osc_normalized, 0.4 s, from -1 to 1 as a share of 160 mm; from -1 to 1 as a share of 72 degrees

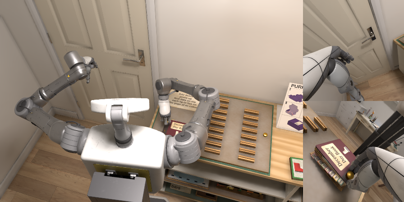R 519 -100 96, 1 0 -100, -99 -16 -1, 29, tips 15 28 134, 26 73 136, 7 73 135, -11 43 71. L 585 337 397, 0 0 -100, -100 0 0, 104, tips 9 10 133, 25 -112 135, 7 -113 135, -11 -113 131. Base. Camera -467 -243 1523, 61 14 -78, 15 -99 -6

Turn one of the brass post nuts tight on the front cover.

[0.001, 0.009, -0.034, 0.000, 0.000, 0.000, 0.93, 0.004, 0.030, -0.005, 0.000, -0.019, 0.000, 0.000, -0.019, 0.001, 0.000, 0.000, 0.000, 0.000, 0.000, 0.000, 0.000, 0.000, 0.000, -1.00, 0.000, 0.000, 0.000, 0.000, 0.000, 0.000, 0.000, 0.000, 0.000, 0.000, 0.000, 0.000, 0.000, 0.000, 0.000]
